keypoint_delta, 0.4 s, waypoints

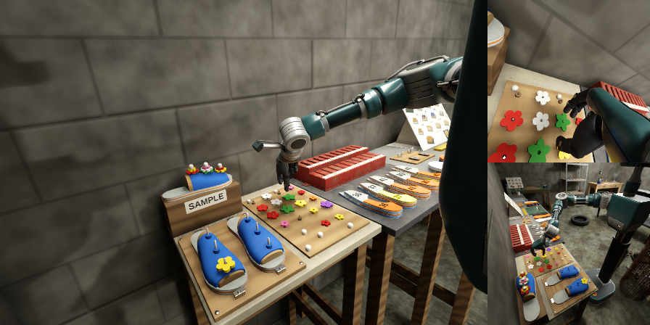R 108 329 708, 1 100 0, -4 0 100, 42, tips 15 18 124, 24 75 126, 6 75 125, -10 40 66, -22 39 59. Base. Camera 419, -3 32 95, 99 10 0

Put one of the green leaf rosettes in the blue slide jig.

R522535537504501506497500497t500500500i500500500m500500500r500500499l500500500 B500499500
